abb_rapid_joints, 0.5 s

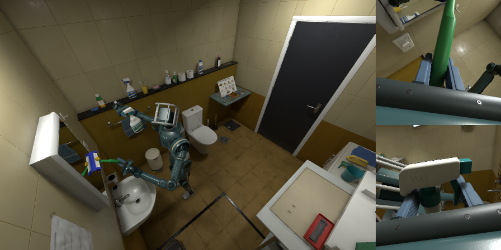R joints 112 54 -59 93 -7 67 -37, 308 -122 699, -27 96 -2, 96 27 0, 63. L joints 53 34 -57 101 42 12 73, 554 3 397, 48 -77 43, -70 -4 71, 24. Torso joints 510. Base. Camera 408 961 1374, -39 -64 -66, -82 57 -7
T_ROB_R: MoveAbsJ [112.0,53.9,-58.7,92.8,-7.1,66.5,-36.8], vmax, fine, tool0;
T_ROB_R: g_MoveTo 62.8;
T_ROB_L: MoveAbsJ [52.8,34.1,-56.7,100.6,42.0,12.0,72.6], vmax, fine, tool0;
T_ROB_L: g_MoveTo 23.6;
Set_torso [510.4];
Set_base [0.0,0.0,0.0];

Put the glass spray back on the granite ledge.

T_ROB_R: MoveAbsJ [112.1,53.7,-58.9,92.4,-7.1,66.7,-36.5], vmax, fine, tool0;
T_ROB_R: g_MoveTo 60.2;
T_ROB_L: MoveAbsJ [45.8,33.0,-63.5,90.8,38.0,25.1,72.2], vmax, fine, tool0;
T_ROB_L: g_MoveTo 0.8;
